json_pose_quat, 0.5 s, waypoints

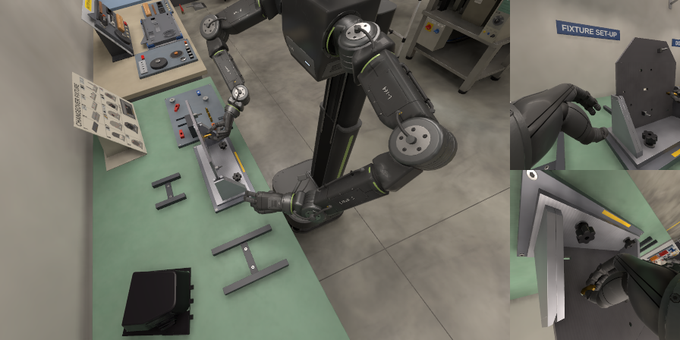R 506 -22 1017, 100 0 -4, -2 77 -64, 3, tips 13 30 104, 21 47 105, 5 45 105, -9 36 47, -18 35 43. L 448 314 1031, 30 -73 -61, -89 2 -46, 30, tips 12 -18 104, 20 -61 106, 5 -61 106, -8 -34 55, -18 -33 50. Base. Camera 518 687 1701, -13 -56 -82, -92 37 -11
{"right": {"position": [0.506, -0.022, 1.017], "rotation": [0.650, -0.246, 0.678, -0.238], "gripper": 0.003, "thumb": [0.013, 0.030, 0.104], "index": [0.021, 0.047, 0.105], "middle": [0.005, 0.045, 0.105], "ring": [-0.009, 0.036, 0.047], "little": [-0.018, 0.035, 0.043]}, "left": {"position": [0.448, 0.314, 1.031], "rotation": [0.121, 0.558, -0.703, 0.424], "gripper": 0.030, "thumb": [0.012, -0.018, 0.104], "index": [0.020, -0.061, 0.106], "middle": [0.005, -0.061, 0.106], "ring": [-0.008, -0.034, 0.055], "little": [-0.018, -0.033, 0.050]}, "base": [0.000, 0.000, 0.000]}

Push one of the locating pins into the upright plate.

{"right": {"position": [0.504, -0.021, 1.017], "rotation": [0.651, -0.247, 0.678, -0.237], "gripper": 0.000, "thumb": [0.015, 0.037, 0.102], "index": [0.018, 0.039, 0.102], "middle": [0.005, 0.046, 0.105], "little": [-0.017, 0.034, 0.043]}, "left": {"position": [0.447, 0.314, 1.032], "gripper": 0.031, "thumb": [0.012, -0.017, 0.104], "middle": [0.005, -0.061, 0.105], "little": [-0.017, -0.033, 0.050]}}
